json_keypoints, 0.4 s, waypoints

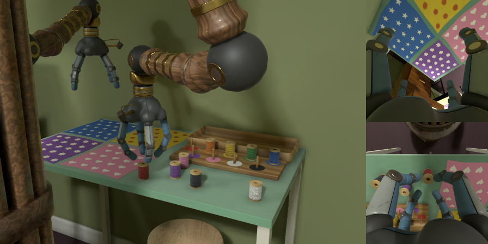R 424 -56 860, 1 0 -100, 71 70 1, 52, tips 0 -36 179, 35 0 179, 0 36 179, -35 0 178. L 661 335 1016, 0 0 -100, 0 -100 0, 195, tips 0 110 179, 110 0 179, 0 -110 179, -110 0 179. Base. Camera -404 -599 1232, 86 43 -27, 45 -89 0
{"right": {"points": [423.6, -55.7, 980.2, 398.9, -80.9, 860.1, 449.9, -30.3, 860.4], "thumb": [0.0, -35.8, 178.7], "index": [35.4, 0.2, 179.0], "middle": [-0.1, 35.6, 178.9], "ring": [-35.2, -0.4, 178.4]}, "left": {"points": [661.6, 334.8, 1136.4, 661.4, 227.0, 1016.4, 661.4, 442.4, 1016.4], "thumb": [0.0, 109.8, 178.8], "index": [109.7, 0.0, 178.9], "middle": [0.0, -109.8, 178.8], "ring": [-109.8, 0.0, 178.8]}, "base": [0.0, 0.0, 0.000]}

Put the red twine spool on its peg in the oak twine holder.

{"right": {"points": [415.6, -52.1, 947.9, 390.2, -77.4, 827.8, 441.4, -26.6, 828.0], "index": [35.3, 0.2, 179.3], "middle": [-0.1, 35.1, 178.7], "ring": [-34.5, -0.4, 179.0]}, "left": {"points": [661.7, 334.6, 1136.3, 661.6, 226.9, 1016.3, 661.6, 442.3, 1016.3]}, "base": [0.1, 0.0, 0.000]}
